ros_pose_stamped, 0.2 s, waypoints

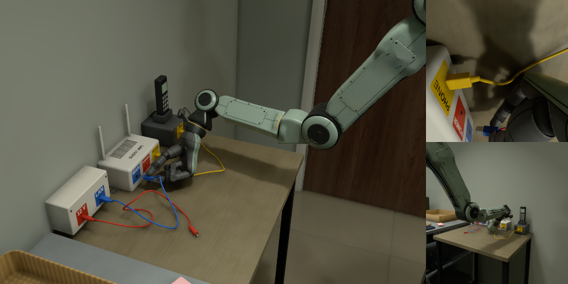R 712 129 828, 56 81 -17, -41 9 -91, 0, tips 14 44 149, 22 69 151, 8 54 75, -13 51 67. Base. Camera 133 1035 1608, 34 -78 -53, -92 -40 0
pose: {position: {x: 0.7118, y: 0.1289, z: 0.8275}, orientation: {x: -0.670, y: 0.365, z: -0.065, w: 0.643}}
gripper: {position: 0.0000}
thumb: {thumb_x: 0.0138, thumb_y: 0.0441, thumb_z: 0.1486}
index: {index_x: 0.0218, index_y: 0.0686, index_z: 0.1510}
middle: {middle_x: 0.0085, middle_y: 0.0538, middle_z: 0.0755}
ring: {ring_x: -0.0135, ring_y: 0.0515, ring_z: 0.0673}
base: {forward: 0.0000, left: 0.0000, turn_left: 0.000}

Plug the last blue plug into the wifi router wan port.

pose: {position: {x: 0.7150, y: 0.1286, z: 0.8276}, orientation: {x: -0.676, y: 0.347, z: -0.061, w: 0.647}}
thumb: {thumb_x: 0.0198, thumb_y: 0.0560, thumb_z: 0.1456}
index: {index_x: 0.0235, index_y: 0.0560, index_z: 0.1470}
middle: {middle_x: 0.0079, middle_y: 0.0535, middle_z: 0.0761}
ring: {ring_x: -0.0135, ring_y: 0.0507, ring_z: 0.0677}
base: {forward: 0.0001, left: 0.0000, turn_left: 0.000}
